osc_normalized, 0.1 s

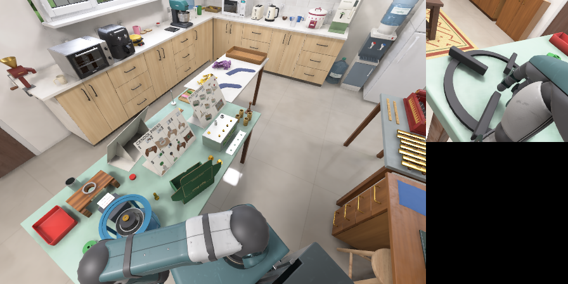R 197 411 28, -16 21 -96, 63 77 6, 57, tips 16 -2 124, 15 95 125, 6 43 74. Base. Camera 5 131 1063, 55 -36 -76, -55 -84 0

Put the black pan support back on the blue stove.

[0.000, 0.000, 0.000, 0.000, 0.000, 0.000, -0.19, 0.000, 0.000, 0.000, 0.000, 0.000, 0.000, 0.000, 0.000, 0.000, 0.000, 0.000, 0.000]
